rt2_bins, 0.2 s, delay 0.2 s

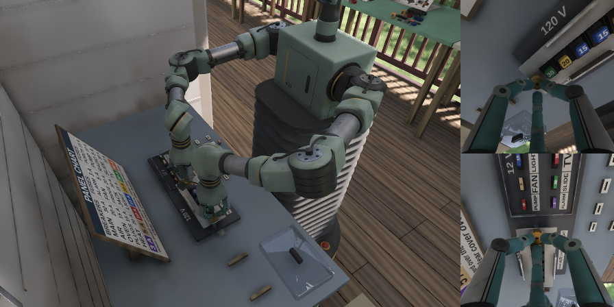R 525 -20 93, -1 0 -100, -88 48 0, 13, tips 0 -14 147, 13 7 147, -13 7 147. L 512 168 94, 0 0 -100, -12 -99 0, 13, tips 0 15 147, 13 -7 147, -13 -7 147. Base. Camera 726 704 901, -33 -64 -69, -89 46 -1

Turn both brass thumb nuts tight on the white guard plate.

0 128 128 128 128 129 217 231 128 128 128 128 128 128 128 128 128 128 128 128 128 128 219 232 128 128 128 128 128 128 128 128 128 128 128 128
